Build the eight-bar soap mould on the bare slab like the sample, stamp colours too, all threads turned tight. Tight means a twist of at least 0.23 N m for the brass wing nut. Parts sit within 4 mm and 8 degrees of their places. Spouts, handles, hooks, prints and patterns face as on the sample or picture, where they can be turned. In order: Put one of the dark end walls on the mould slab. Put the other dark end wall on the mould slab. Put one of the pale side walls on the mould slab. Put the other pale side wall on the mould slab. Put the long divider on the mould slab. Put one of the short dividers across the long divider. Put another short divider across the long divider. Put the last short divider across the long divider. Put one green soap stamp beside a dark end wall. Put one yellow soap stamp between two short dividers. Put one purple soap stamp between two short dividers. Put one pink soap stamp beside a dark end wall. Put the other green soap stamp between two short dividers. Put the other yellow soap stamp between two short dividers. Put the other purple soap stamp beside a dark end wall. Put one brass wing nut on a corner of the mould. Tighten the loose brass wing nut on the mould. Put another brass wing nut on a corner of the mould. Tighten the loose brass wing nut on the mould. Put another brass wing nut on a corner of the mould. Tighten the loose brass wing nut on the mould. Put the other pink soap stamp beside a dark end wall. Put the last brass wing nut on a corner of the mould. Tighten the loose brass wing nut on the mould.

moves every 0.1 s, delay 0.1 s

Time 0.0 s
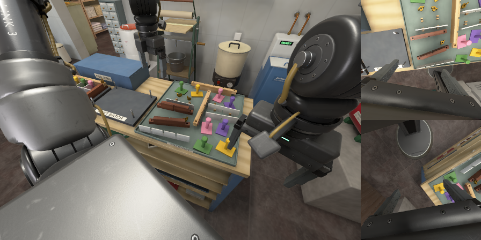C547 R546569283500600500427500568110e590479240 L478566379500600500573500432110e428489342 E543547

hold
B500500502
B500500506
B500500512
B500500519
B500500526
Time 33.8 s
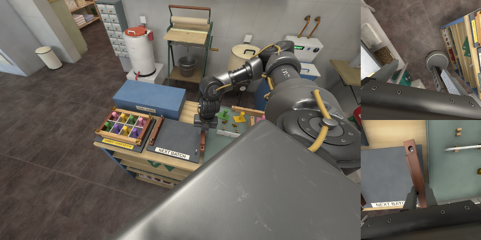C553 R534659349501600500598499480020e586562363 L354565235500600500581500559110e381487179 E464553

R495499499
hold
hold
hold
R499502500501501500500
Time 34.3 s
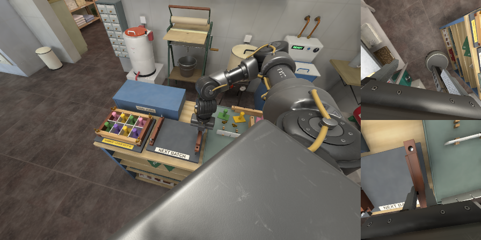C553 R532659349500600500597500475020e584562364 L354565235500600500581500559110e381487179 E464553

R500505500
R500507500e498501501
R500507500
R500507500
R500507500
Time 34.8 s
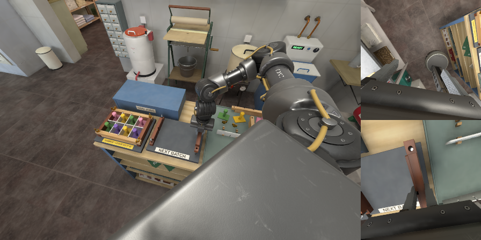C553 R532662349500600501597500474020e583564364 L354565235500600500581500559110e381487179 E464553

hold
hold
hold
R500502500
R499505500
R499507500
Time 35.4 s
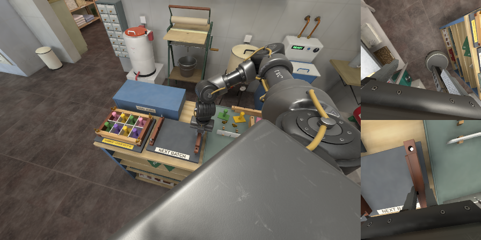C553 R532664349500600501597500474020e582565364 L354565236500600500581500559110e381487179 E464553

R500507500
R500505500500500501500
hold
hold
hold
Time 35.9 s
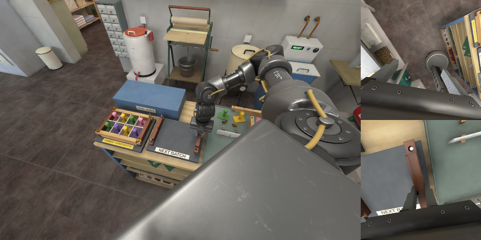C553 R532665350500600501597500474020e583566364 L354565236500600500581500559110e381487180 E464553

R500502500
R500500500
hold
R501501501
R500501501
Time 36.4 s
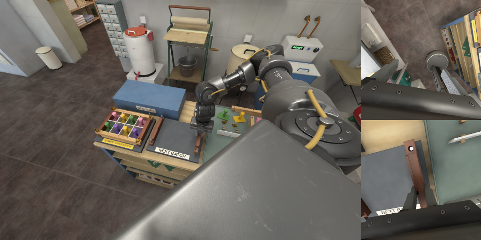C553 R532665349500600501597500474020e583565364 L354565235500600500581500559110e381487179 E464553

R498501501
R498501500
R498501498
R499502498
R500502498
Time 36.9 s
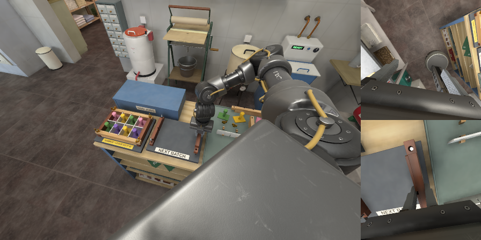C553 R531665349500600501597500474020e582566364 L354565235500600500581500559110e381487179 E464553

R502502499
R502502500
R501502502
R500503502
R499503501
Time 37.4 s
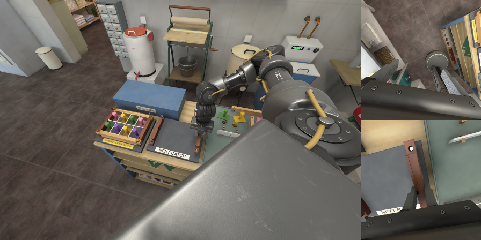C553 R532665350500600501597501474020e583566364 L354565236500600500581500559110e381487179 E464553

R499503499
hold
hold
hold
R500499499
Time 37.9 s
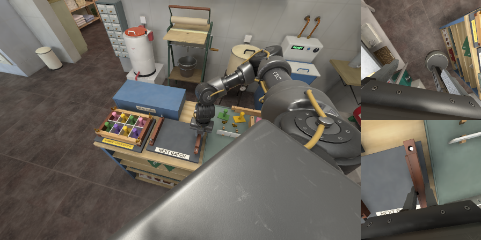C553 R532666349500600502597500474020e582566364 L354565236500600500581500559110e381487179 E464553

R500497499
R499497500
R498499501
R498500499
R499500498
